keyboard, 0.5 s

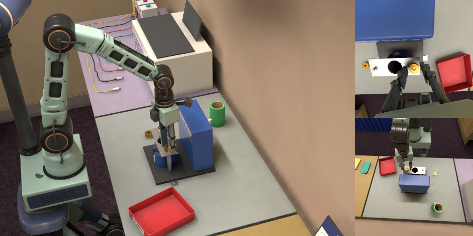R -93 1139 1361, 0 100 0, 48 0 -88, 41. Base. Camera 1279, -3 60 80, 100 5 0

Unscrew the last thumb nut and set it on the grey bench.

> s1 e3 x40
